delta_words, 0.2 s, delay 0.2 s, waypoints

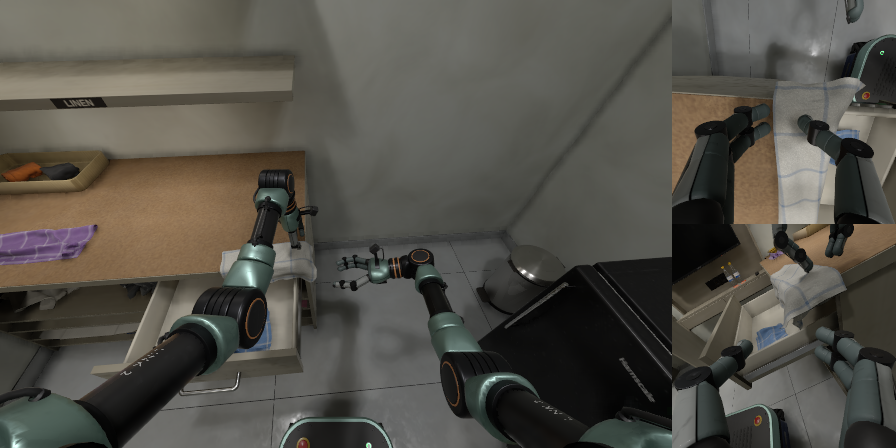R 12 665 393, -96 27 4, 14 36 92, 69, tips 0 -44 145, 12 43 146, -12 43 146. L -119 626 496, 10 99 5, 9 4 -99, 30, tips 0 24 146, 12 -24 147, -12 -23 147. Base. Head 0 48. Camera 1465, 0 74 67, 100 0 0

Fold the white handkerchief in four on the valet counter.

R right 1 cw 1 open 1t500500500i500501500m500500500 L right 2 down 10 away 1 tipaway 0 open 1t500501500i500500500m500499499 B500500500
